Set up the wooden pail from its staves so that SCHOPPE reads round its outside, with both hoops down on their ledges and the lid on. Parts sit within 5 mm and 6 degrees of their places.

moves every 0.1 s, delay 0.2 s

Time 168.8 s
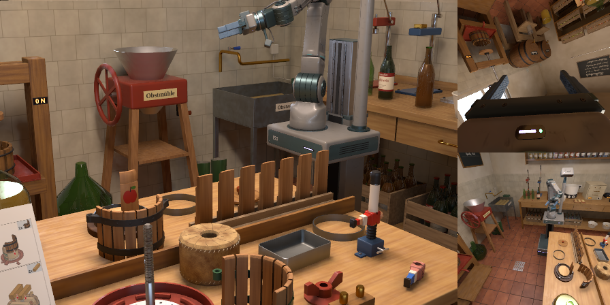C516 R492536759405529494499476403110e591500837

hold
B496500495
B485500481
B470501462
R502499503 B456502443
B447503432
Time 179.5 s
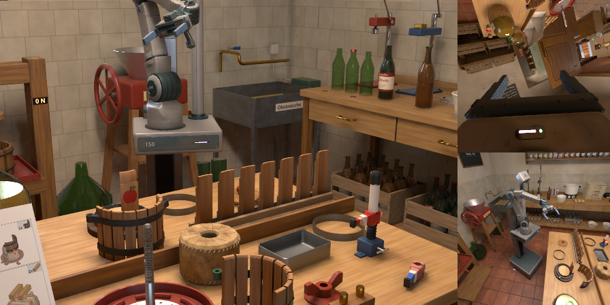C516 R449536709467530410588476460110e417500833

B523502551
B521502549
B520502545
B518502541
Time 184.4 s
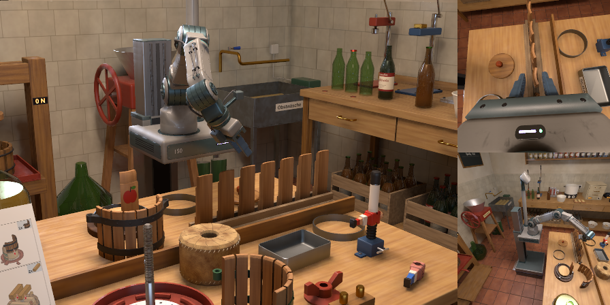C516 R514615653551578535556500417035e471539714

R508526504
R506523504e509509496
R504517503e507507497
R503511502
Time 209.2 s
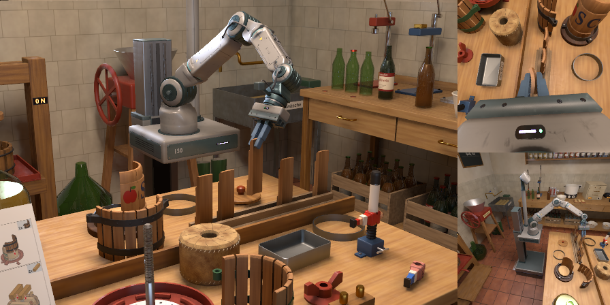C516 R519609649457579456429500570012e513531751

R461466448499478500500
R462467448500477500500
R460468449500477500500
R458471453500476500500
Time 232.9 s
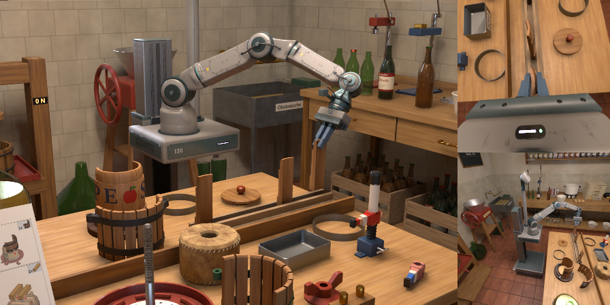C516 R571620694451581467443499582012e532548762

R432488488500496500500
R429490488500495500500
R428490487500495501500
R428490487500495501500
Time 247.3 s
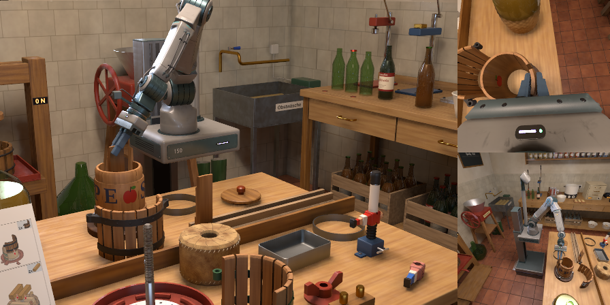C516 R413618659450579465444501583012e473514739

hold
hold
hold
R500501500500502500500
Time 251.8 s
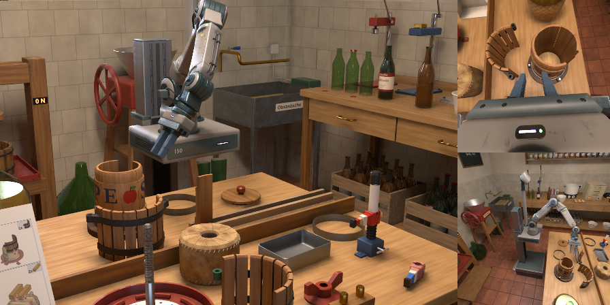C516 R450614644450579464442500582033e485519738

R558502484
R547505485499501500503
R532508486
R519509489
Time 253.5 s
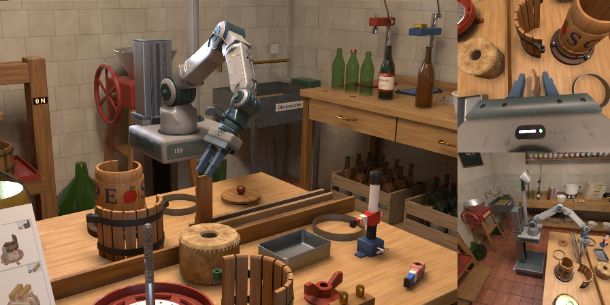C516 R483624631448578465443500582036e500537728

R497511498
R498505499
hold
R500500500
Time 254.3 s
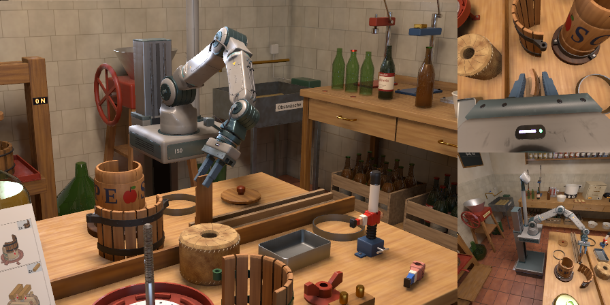C516 R482631629448578465443499582019e501542726

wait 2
R500495500
R500489500
R498480501
R494475504500502500500e491483507
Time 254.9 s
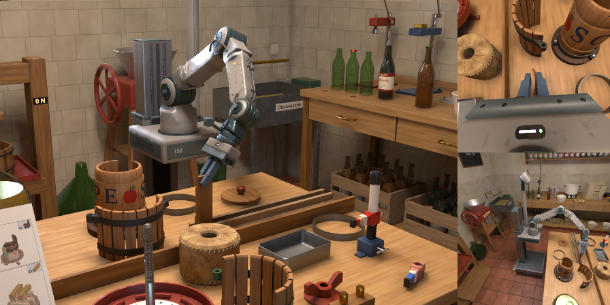C516 R482630629448578465443499582012e501542726

R485474512499506500500
R475477520499510499500
R462486532500515499500
R453492540500520500500
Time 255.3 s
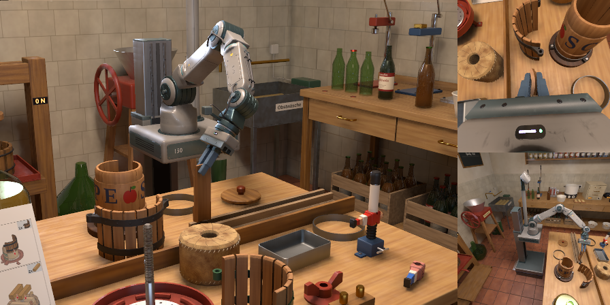C516 R481623630447578465444499583012e498536728

R446495547500525500500
R445493549499528500500
R443492548499528500500
R443492545499527500500
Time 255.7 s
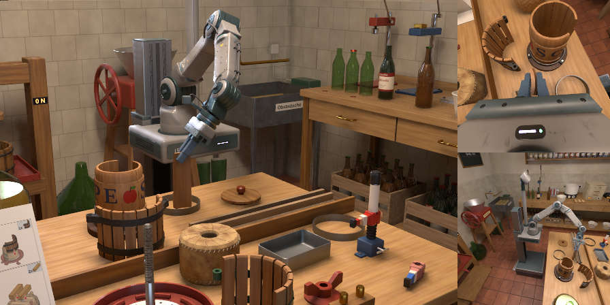C516 R462617646440578480469500595012e495528734

R443496539500522500500
R444500533500518500500e480492497
R452505520500513500500e482498492
R464507507500509500500e486504488
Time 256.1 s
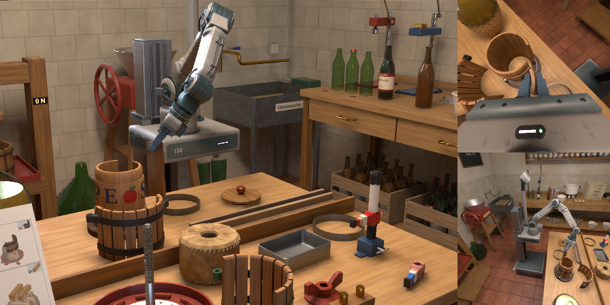C516 R440615664437578501504502600012e490522736

R479509495
R489509488500502500500
R495507487
R497505490
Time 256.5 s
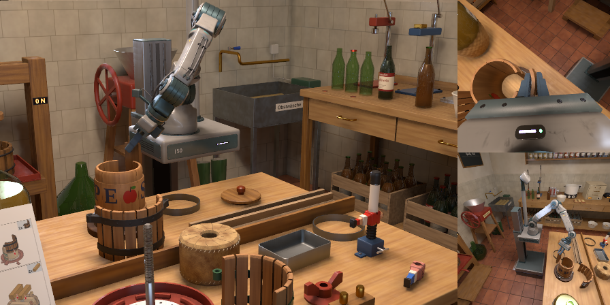C516 R424617668438578510518502598012e484523732

hold
hold
hold
R500500499
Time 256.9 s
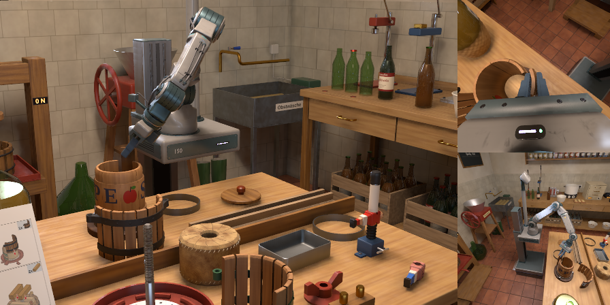C516 R423619664438578510518502598012e483527728

R499502497
R499503495501501500500
R498503495
R499502495
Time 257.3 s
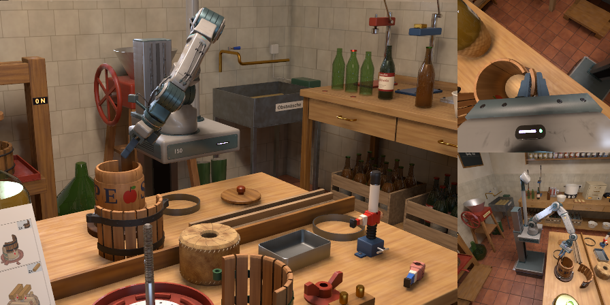C516 R422620663438578510518502598012e483527728

R498502495
R498501495501499500500
R497501494
R498501495500499500500
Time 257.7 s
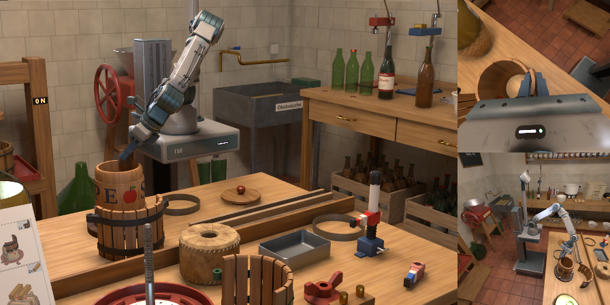C516 R422621661438578511519501598012e482529726

R499504497500499500500
R500505499
R500506500
R500506500
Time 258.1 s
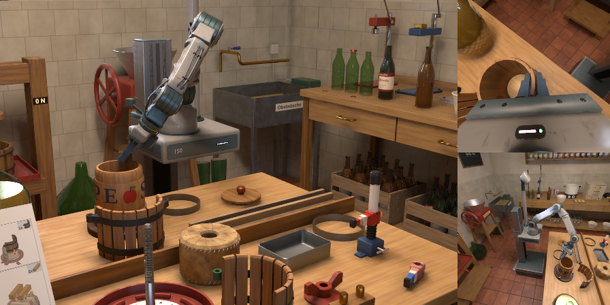C516 R421622660438578511518500598012e482530724

R500506500
R500506500
R500506500
R500506500
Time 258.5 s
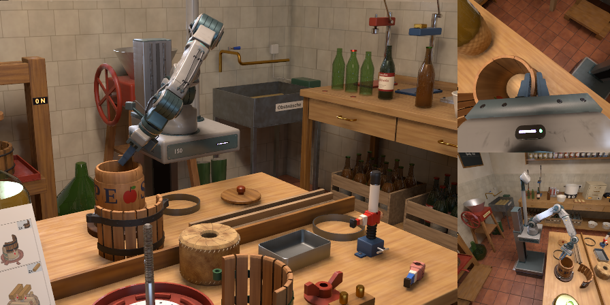C516 R421625660438578511517500598012e482532723

R500506500
R500506500
R500505500
hold
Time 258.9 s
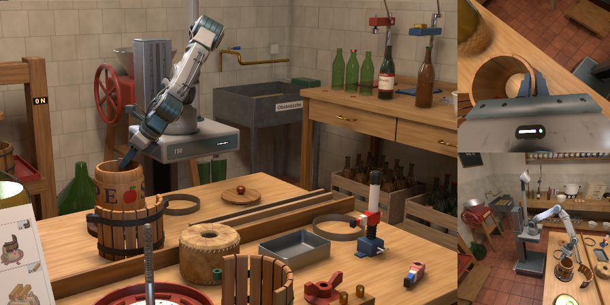C516 R421627660438578511517500598012e482533722

hold
R500501501500500500518
hold
R500500500
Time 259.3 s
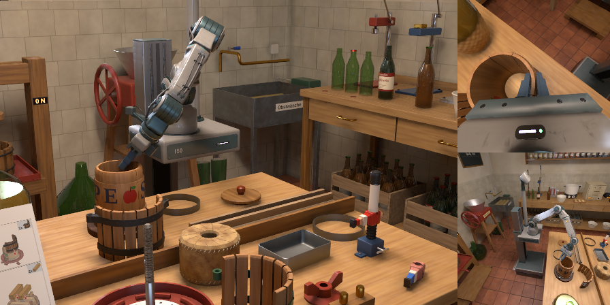C516 R421628660438578511517500598017e483534721

hold
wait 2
R500495500
R501489500
R506481499500497500500
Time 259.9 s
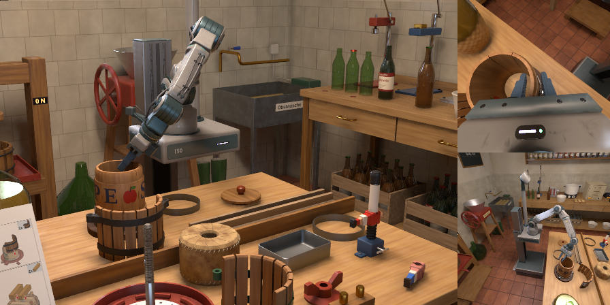C516 R421628660438578511517500598030e483534721

R513477497500494500500
R527477493500488500500
R540481489500482500503
R556488485500474500500
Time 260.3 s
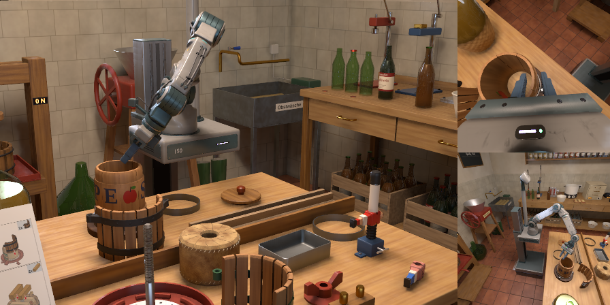C516 R424622659438578508514500599030e483530725

R565494482500470500500
R571500482501468500500
R572502481500468500500
R572506482500468500500e513496514
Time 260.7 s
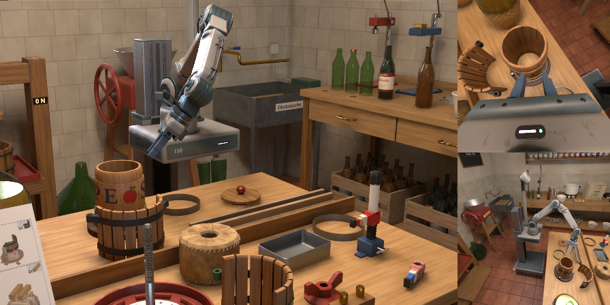C516 R447616653439578485476500597033e489524734

R572509483500469500500
R572514483500469500500
R572518484500470500503
R572520485499470500500
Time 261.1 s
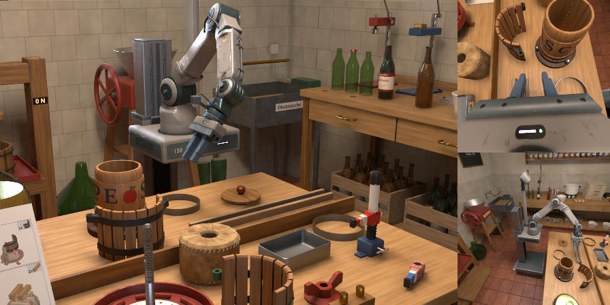C516 R476619646451578461438499578033e496523740

R571520485499471500500
R571521486499470500500
R573521486499469500500
R573521488499468500500
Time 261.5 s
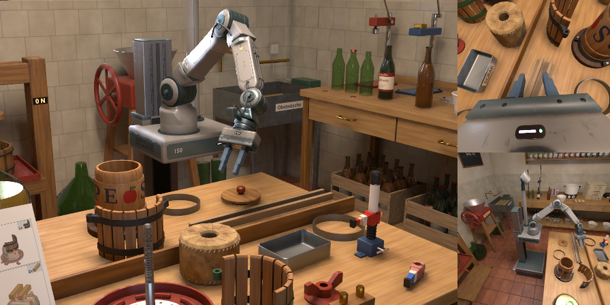C516 R504627640470577444412499547036e503528741

R572522489499466500503
R572523490499464499500
R571524491498463499500
R567525492498465499500
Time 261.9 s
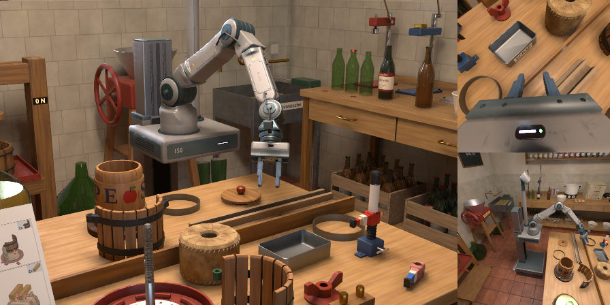C516 R534636635497577436400499503039e508535737

R560525493499469499500
R546522491499477499500
R531519490499484499500
R518515492500491499500
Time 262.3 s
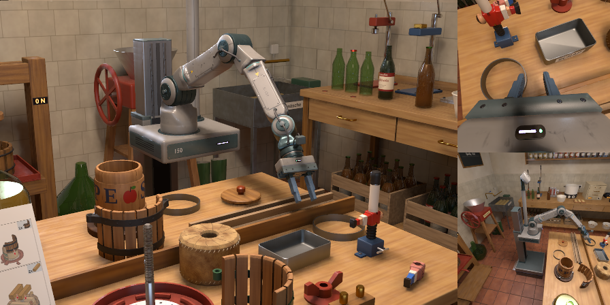C516 R560646633527576440409500459039e505545726

R507510494
R501504496
hold
hold
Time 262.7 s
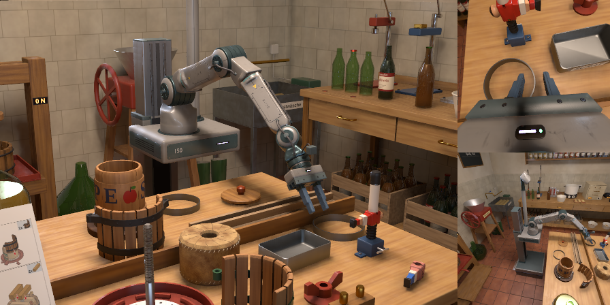C516 R566651630534575443414500449039e501555718

hold
R499500500
hold
R500503500
R500507499
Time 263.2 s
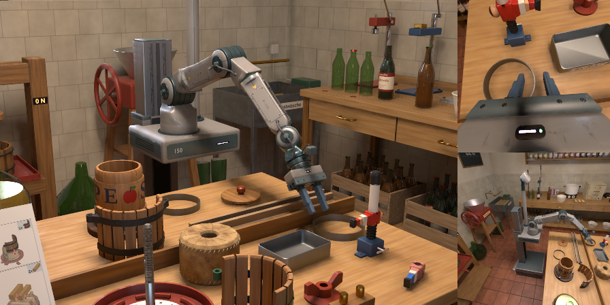C516 R566651630534575443414500449039e501555717

R501513498
R502518497
R502522498
R502525498
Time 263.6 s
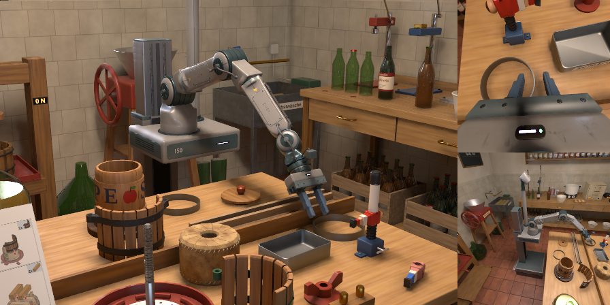C516 R567654629534575443414500449039e502557717

R502522498
R501519498
R501512499
R500508499
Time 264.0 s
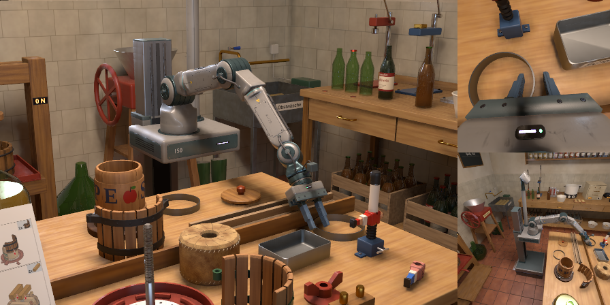C516 R567664628534575443414500449039e504564716

hold
hold
R500499500
R500499500499500500461
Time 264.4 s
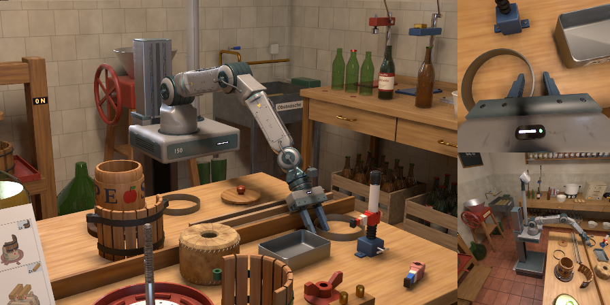C516 R568667628534575443414500449039e505568716

hold
hold
hold
hold
hold
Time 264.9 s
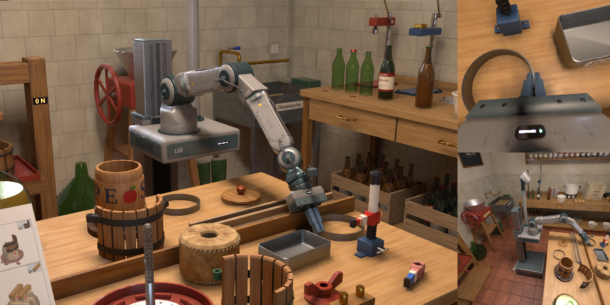C516 R568667628534575443414500449004e506567716

R500495501
R500488501
R499476502501502499500
R496465503501506499500
R490454507500511499500e501462517
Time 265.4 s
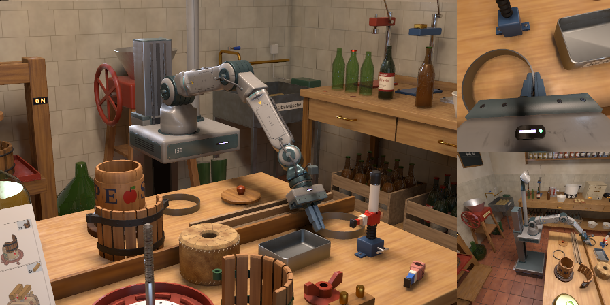C516 R568664628533575443414499449004e506566717

R483449510500514500500e503456525
R468451511500516500500e501453529
R456457511500516500500
R442466510500514500500
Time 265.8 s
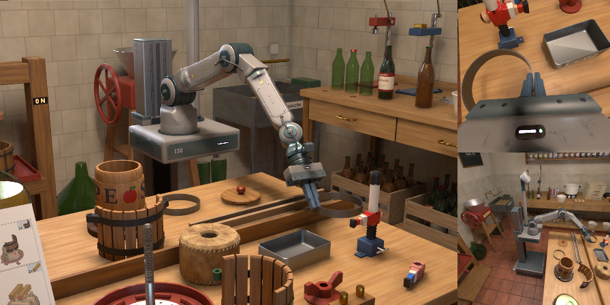C516 R564649630526575439408500461004e506552723

R434472509500512499500
R428476507501510499500
R427477507501509500500
R427477507500509500500
